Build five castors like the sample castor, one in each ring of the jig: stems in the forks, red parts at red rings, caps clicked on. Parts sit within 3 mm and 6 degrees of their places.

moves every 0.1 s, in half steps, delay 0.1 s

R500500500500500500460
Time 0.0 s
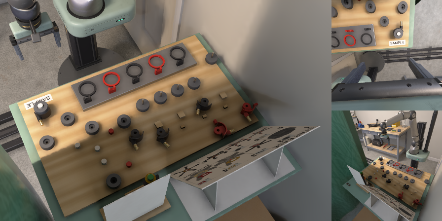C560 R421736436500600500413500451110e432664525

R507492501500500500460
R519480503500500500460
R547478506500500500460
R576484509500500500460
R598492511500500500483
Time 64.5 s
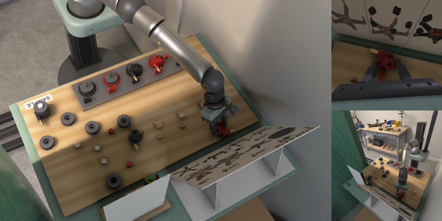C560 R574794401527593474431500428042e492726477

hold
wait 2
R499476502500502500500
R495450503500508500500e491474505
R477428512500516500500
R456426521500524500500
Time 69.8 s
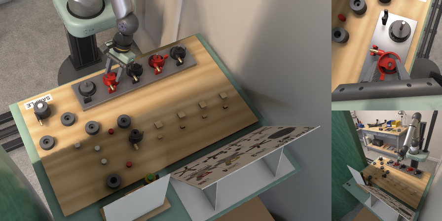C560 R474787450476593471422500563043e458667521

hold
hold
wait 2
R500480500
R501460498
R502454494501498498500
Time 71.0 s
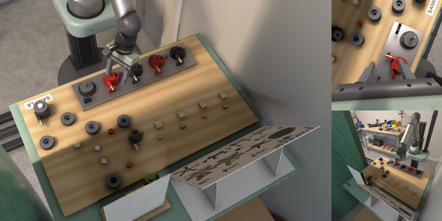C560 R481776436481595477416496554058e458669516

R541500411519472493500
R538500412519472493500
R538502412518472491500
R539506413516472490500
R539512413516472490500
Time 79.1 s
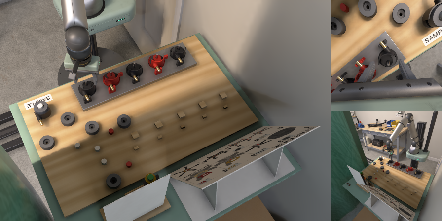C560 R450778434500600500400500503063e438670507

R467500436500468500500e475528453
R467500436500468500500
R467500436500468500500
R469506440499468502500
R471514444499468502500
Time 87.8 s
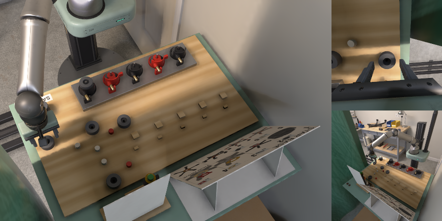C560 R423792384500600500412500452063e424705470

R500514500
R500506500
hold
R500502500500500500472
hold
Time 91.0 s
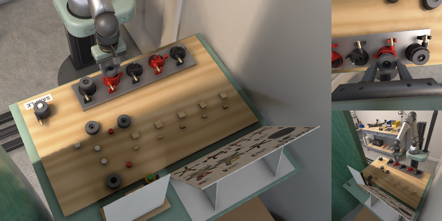C560 R473777451500600500412500452048e442666518

R500500500
R500504500
R499508502
R499510502
R500508500
R500508500
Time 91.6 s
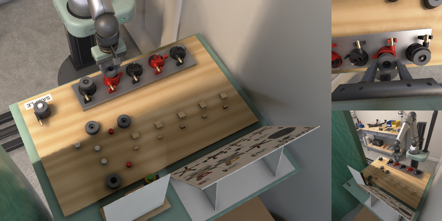C560 R473778451500600500412500452048e442666517

R500510500
R500510500
R500510500
R500508500
R500508500
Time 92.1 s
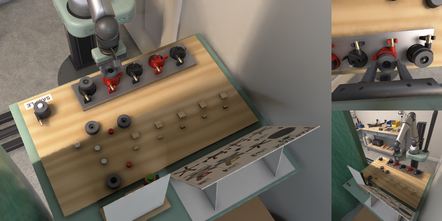C560 R473781451500600500412500452048e442667516

R500508500
R500508500
R500506500
R500504500500500500515
hold
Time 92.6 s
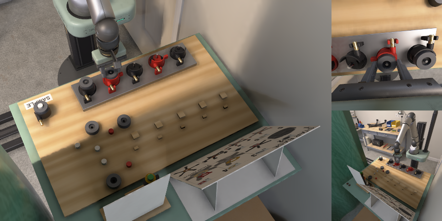C560 R473783451500600500412500452048e443667515

hold
hold
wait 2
R498484496
R494470485
R489474457
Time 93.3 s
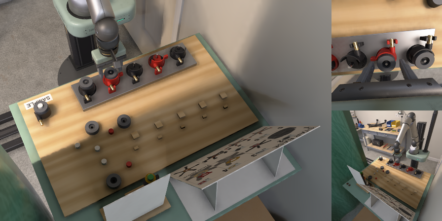C560 R472780450500600500412500452063e442667516

R481486429
R477494410
R475498403
R473502399
R473504399
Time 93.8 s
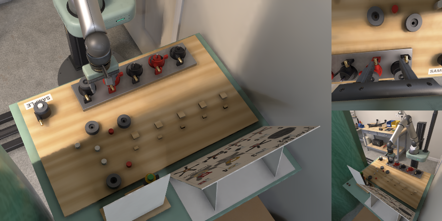C560 R466778426500600500412500452063e441674500

R474510400e485550427
R475518403
R477530415
R484538435
R491538461
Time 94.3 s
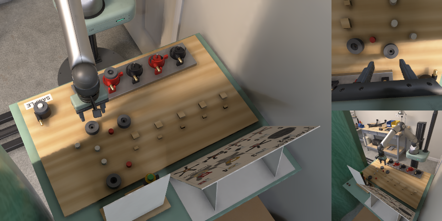C560 R460784402500600501412500452063e438689481

R496530483
R498516496
hold
hold
hold
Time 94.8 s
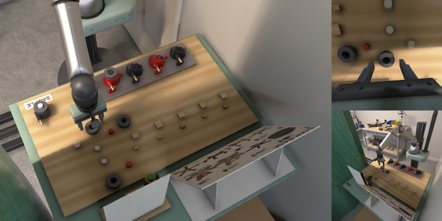C560 R459788400500600500412500452063e438692479

R502516501
R500530503
R500532503
R500522500
R500514500
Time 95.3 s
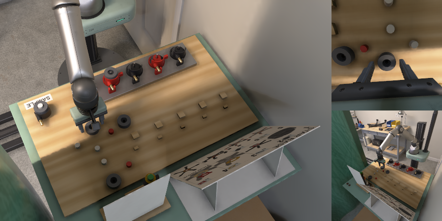C560 R459794400500600500412500452063e438693477

hold
R500502500
R500502500500500500472
hold
hold
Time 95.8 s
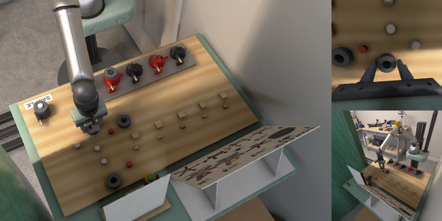C560 R459795400500600500412500452048e438694477

hold
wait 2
R502478501
R503454505
R510432519
R522426536
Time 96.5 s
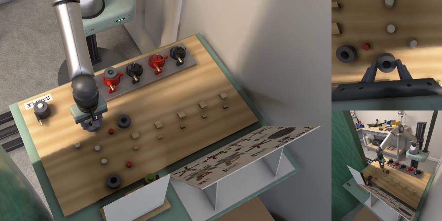C560 R460788401500600500412500452048e439691479

R532434558
R542452574
R547470584
R549484588
R549494588
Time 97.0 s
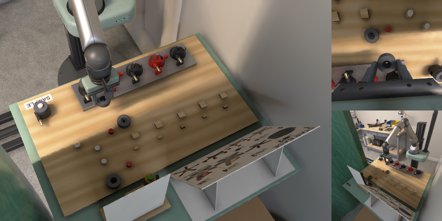C560 R472775422500600499412500452048e442676498

R550498589
R549500588
R550500589
R552500588
R549502585
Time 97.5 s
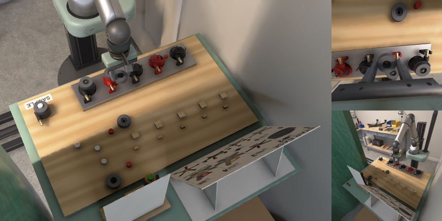C560 R484774444500600500412500452048e446669510

R542504577
R537506568
R528510547
R515510528
R508506512
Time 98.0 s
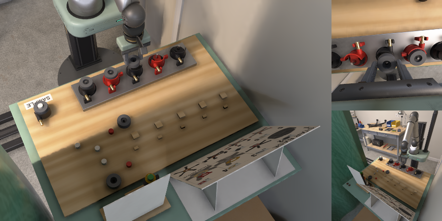C560 R494776462500600500412500452048e448665520

hold
hold
hold
hold
R499504502
R499508502
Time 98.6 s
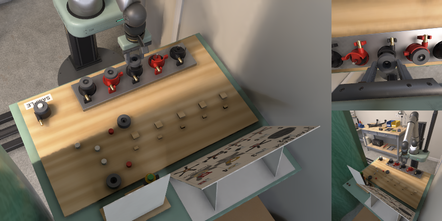C560 R494777463500600500412500452048e448665521

R500508500
R500508500
R500510500
R500510500
R500508500
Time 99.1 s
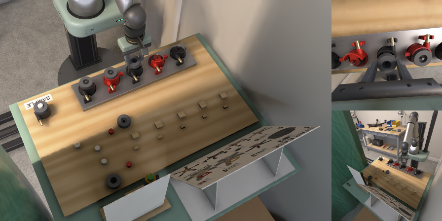C560 R494780463500600500412500452048e449666519

R500508500
R500510500
R500510500
R500510500
R500508500
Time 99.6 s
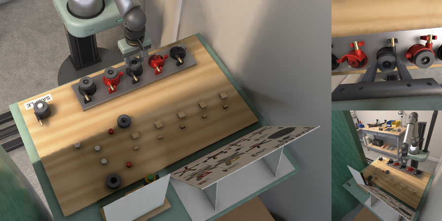C560 R494782463500600500412500452048e449666518

R500506500
R500504500500500500516
hold
hold
hold
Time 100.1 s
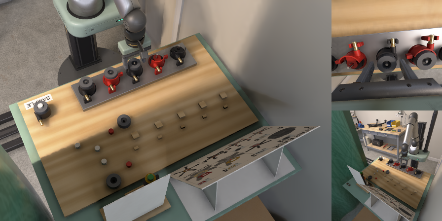C560 R494783463500600500412500452064e450667517

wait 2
R500484497
R499472489
R496474465
R492484438e493512465
R489492417
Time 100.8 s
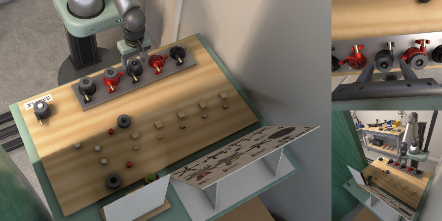C560 R494778458500600500412500452064e449667517

R486496408
R489500404
R487500403
R487500403
R489502404
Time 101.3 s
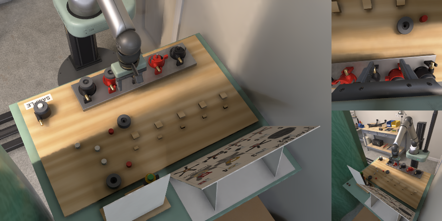C560 R490777432500600500412500452064e449674501

R488508406
R488518412
R491532430
R494542451
R496540473
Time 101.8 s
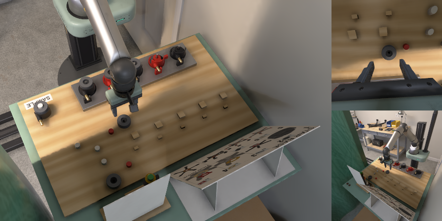C560 R488784408500600501412500452064e450689482

R498530490
R500514500
hold
hold
R500500500
R500504500
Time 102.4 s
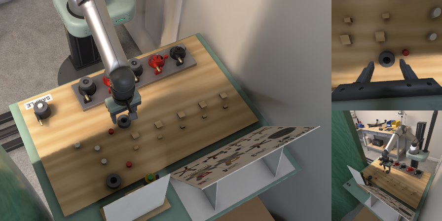C560 R487788407500600500412500452064e451691481

R499516502
R500528503
R500530503
R500526500
R500514500
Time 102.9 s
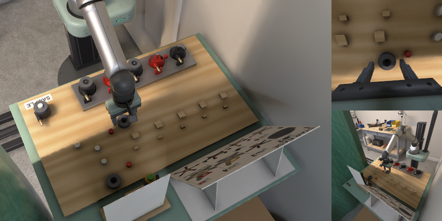C560 R487794408500600500412500452064e451693479

R500506500
hold
hold
R500500500500500500472
hold
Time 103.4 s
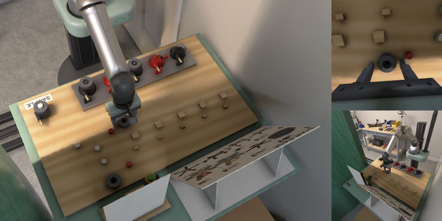C560 R487795408500600500412500452056e451693479

hold
hold
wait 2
R500478500
R503452505
R509432521
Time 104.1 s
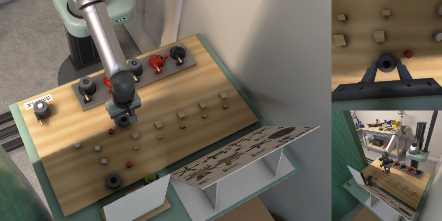C560 R487790408500600500412500452048e451691481

R518426541
R528434563
R535452579
R538472589e499458557
R539486593
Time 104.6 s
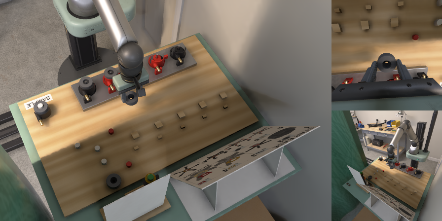C560 R495775426500600500412500452048e451678496

R541494594
R542496596
R541498594
R539500593
R541502594
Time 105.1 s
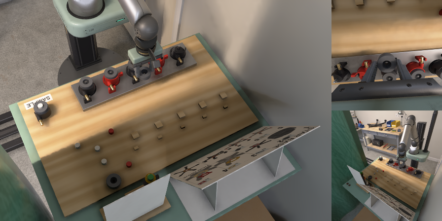C560 R506774452500600500412500452048e453670510

R541502592
R536504582
R530508570
R523510551
R515510531
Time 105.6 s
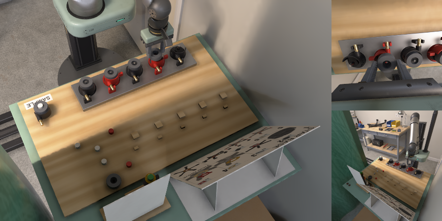C560 R515776473500600500412500452048e455667519

R506506515
hold
hold
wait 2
R500504500
R500508500
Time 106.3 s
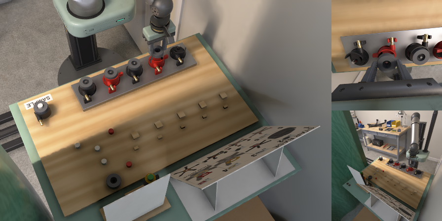C560 R516777475500600500412500452048e456667520

R500510500
R500508500
R500508500
R500510500
R500510500
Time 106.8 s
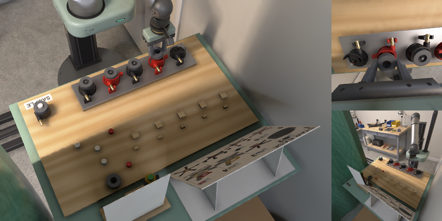C560 R516779475500600500412500452048e457668518

R500508500
R500508500
R500510500
R500510500
R500508500
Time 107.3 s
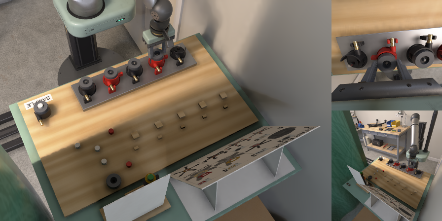C560 R516782475500600500412500452048e457668517

R500506500
R500504500500500500516
hold
hold
hold
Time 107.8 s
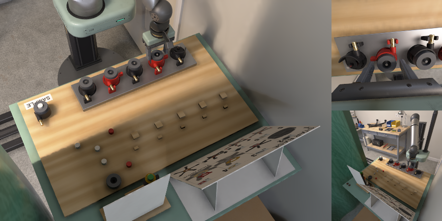C560 R516783475500600500412500452064e458669516

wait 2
R498482499
R498468490
R491470467497500497500
R483482439
R476490417494500498500
